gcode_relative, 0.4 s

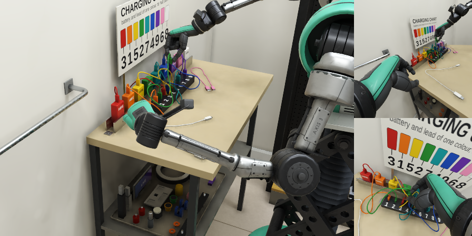R 589 -121 180, 13 34 -93, 99 -10 10, 1, tips 15 36 124, 17 58 125, 7 45 62, -10 43 56, -22 42 51. L 456 304 163, 7 -62 -78, -79 45 -42, 8, tips 15 -31 125, 15 -64 125, 6 -44 74, -10 -40 66, -21 -39 60. Base. Camera 23 1179 744, 33 -80 -50, -92 -40 4

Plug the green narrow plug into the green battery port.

T1 G91 G1 X68.3 Y10.7 Z-9.5 A11.7 B-2.4 C7.0 S0.4
